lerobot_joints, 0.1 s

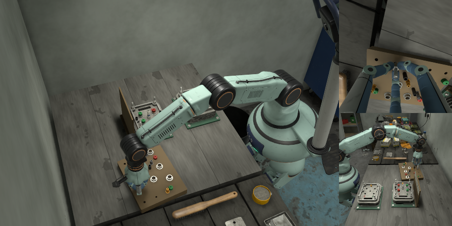R joints -11 53 50 -1 68 112, 636 127 55, -1 1 -100, -18 -98 0, 9, tips 0 -12 147, 11 7 146, -11 7 147. Torso joints 238. Base. Camera 791 885 1287, -24 -64 -73, -94 34 1
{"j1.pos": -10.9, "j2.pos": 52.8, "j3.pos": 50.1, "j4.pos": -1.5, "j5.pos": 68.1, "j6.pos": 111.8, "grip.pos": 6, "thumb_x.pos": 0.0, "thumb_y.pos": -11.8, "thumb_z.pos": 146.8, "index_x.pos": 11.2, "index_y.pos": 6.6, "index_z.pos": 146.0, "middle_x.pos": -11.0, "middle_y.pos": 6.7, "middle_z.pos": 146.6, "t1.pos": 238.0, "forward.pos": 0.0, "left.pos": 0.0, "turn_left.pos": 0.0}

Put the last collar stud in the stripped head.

{"j1.pos": -10.8, "j2.pos": 51.2, "j3.pos": 49.9, "j4.pos": -1.5, "j5.pos": 70.0, "j6.pos": 105.9, "grip.pos": 0, "thumb_x.pos": 0.0, "thumb_y.pos": -2.7, "thumb_z.pos": 142.6, "index_x.pos": -0.3, "index_y.pos": 0.0, "index_z.pos": 139.4, "middle_x.pos": 0.4, "middle_y.pos": -0.4, "middle_z.pos": 140.5, "t1.pos": 238.1, "forward.pos": 0.0, "left.pos": 0.1, "turn_left.pos": 0.0}
